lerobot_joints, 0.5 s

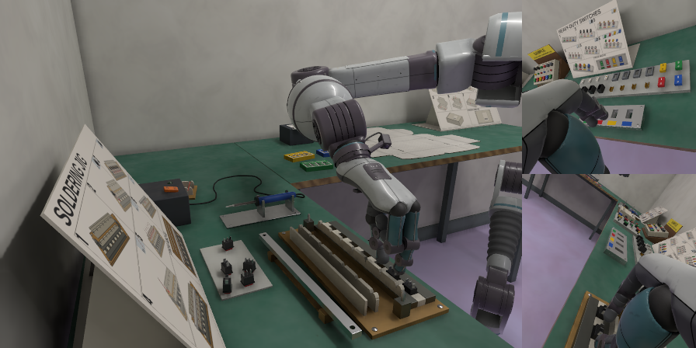R joints 94 75 -68 111 96 -40 -21, 700 -314 852, 13 13 -98, 65 74 19, 10, tips 23 37 152, 24 77 155, 9 56 79. L joints 122 30 -75 113 58 -97 77, 718 -23 1033, 0 0 -100, -100 0 0, 119, tips 22 14 152, 30 -130 154, 6 -130 154. Torso joints 340. Camera 1232 -228 1174, -80 -50 -32, -52 85 -3
{"right_j1.pos": 93.8, "right_j2.pos": 75.2, "right_j3.pos": -67.7, "right_j4.pos": 111.3, "right_j5.pos": 95.8, "right_j6.pos": -40.5, "right_j7.pos": -21.0, "right_grip.pos": 8, "right_thumb_x.pos": 22.7, "right_thumb_y.pos": 36.6, "right_thumb_z.pos": 152.4, "right_index_x.pos": 24.1, "right_index_y.pos": 77.0, "right_index_z.pos": 154.6, "right_middle_x.pos": 8.8, "right_middle_y.pos": 56.2, "right_middle_z.pos": 78.6, "left_j1.pos": 122.4, "left_j2.pos": 29.9, "left_j3.pos": -74.8, "left_j4.pos": 113.2, "left_j5.pos": 58.1, "left_j6.pos": -97.4, "left_j7.pos": 76.7, "left_grip.pos": 100, "left_thumb_x.pos": 21.5, "left_thumb_y.pos": 13.5, "left_thumb_z.pos": 151.9, "left_index_x.pos": 29.9, "left_index_y.pos": -129.7, "left_index_z.pos": 153.6, "left_middle_x.pos": 5.8, "left_middle_y.pos": -130.2, "left_middle_z.pos": 154.5, "t1.pos": 339.9}

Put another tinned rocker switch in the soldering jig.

{"right_j1.pos": 95.3, "right_j2.pos": 74.7, "right_j3.pos": -63.5, "right_j4.pos": 101.2, "right_j5.pos": 103.6, "right_j6.pos": -49.8, "right_j7.pos": -35.5, "right_grip.pos": 9, "right_thumb_x.pos": 21.7, "right_thumb_y.pos": 36.7, "right_thumb_z.pos": 152.9, "right_index_x.pos": 23.1, "right_index_y.pos": 79.5, "right_index_z.pos": 154.6, "right_middle_x.pos": 8.8, "right_middle_y.pos": 56.1, "right_middle_z.pos": 89.3, "left_j1.pos": 122.4, "left_j2.pos": 29.9, "left_j3.pos": -74.8, "left_j4.pos": 113.2, "left_j5.pos": 58.1, "left_j6.pos": -97.4, "left_j7.pos": 76.7, "left_grip.pos": 100, "left_thumb_x.pos": 21.5, "left_thumb_y.pos": 13.5, "left_thumb_z.pos": 151.9, "left_index_x.pos": 29.9, "left_index_y.pos": -129.7, "left_index_z.pos": 153.6, "left_middle_x.pos": 5.8, "left_middle_y.pos": -130.2, "left_middle_z.pos": 154.5, "t1.pos": 340.0}
